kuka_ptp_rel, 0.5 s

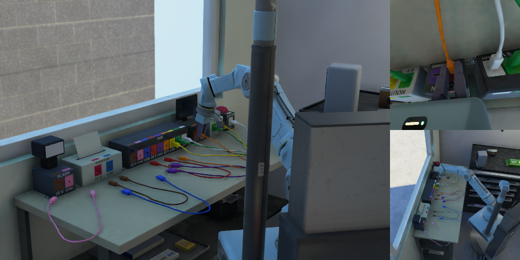R joints -4 57 15 55 -26 67 -45, 757 157 43, 18 16 -97, -67 75 0, 11. Torso joints 403. Base. Camera -1135 525 651, 94 -17 -29, -18 -98 1

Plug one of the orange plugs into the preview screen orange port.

PTP_REL {A1 -0.29, A2 0.07, A3 -0.06, A4 -0.11, A5 0.12, A6 -0.58, A7 0.65}
GRIP(0.0)
